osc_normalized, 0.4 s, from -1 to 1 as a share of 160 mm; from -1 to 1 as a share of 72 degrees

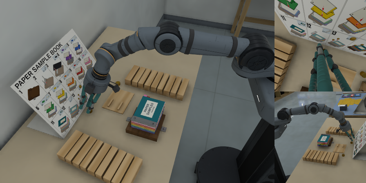R 833 77 49, 39 13 -91, 70 -69 20, 28. Base. Camera 514 709 832, 9 -69 -72, -99 -13 0

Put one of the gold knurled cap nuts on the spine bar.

[0.009, 0.002, -0.020, 0.000, 0.000, 0.000, 0.56, 0.000, 0.000, 0.000]
